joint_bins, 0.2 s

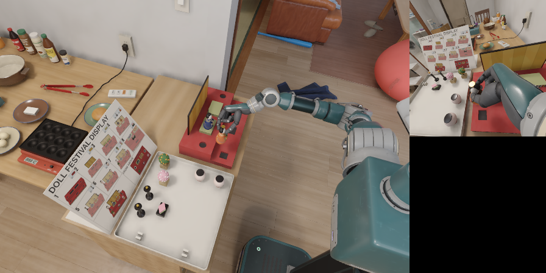R joints -23 56 19 108 92 -42 23, 469 -319 190, 20 74 -65, 97 -26 0, 11, tips 15 29 124, 15 64 125, 6 45 63, -10 42 56, -22 41 51. Torso joints 718. Base. Camera 379 319 1004, 15 -57 -81, -95 -31 5

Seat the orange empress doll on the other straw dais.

134 128 141 100 153 108 96 0 128 128 128 128 128 128 128 128 128 128 128 128 128 128 128 128 128 128 128
